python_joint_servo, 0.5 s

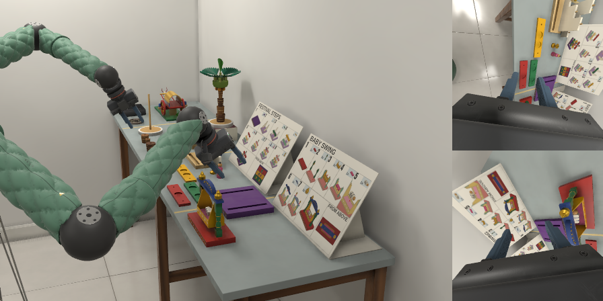R joints 51 57 -48 114 -131 75 154, 829 -335 270, 62 7 -78, -76 30 -58, 70. L joints 105 60 -113 131 -119 68 -24, 677 241 273, 47 -3 -88, 86 -21 47, 38. Torso joints 751. Base. Camera 210 -1741 867, 37 87 -33, 92 -39 0
right.servo_j([0.890, 0.993, -0.836, 1.987, -2.291, 1.307, 2.682])
right.gripper.move(0.070)
left.servo_j([1.837, 1.045, -1.966, 2.288, -2.069, 1.186, -0.423])
left.gripper.move(0.038)
torso.move(0.751)
base.move(0.000, 0.000, 0.000)

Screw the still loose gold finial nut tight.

right.servo_j([0.821, 1.105, -0.785, 1.976, -2.386, 1.085, 2.675])
left.servo_j([1.837, 1.043, -1.966, 2.284, -2.067, 1.185, -0.425])
base.move(0.000, 0.000, 0.001)
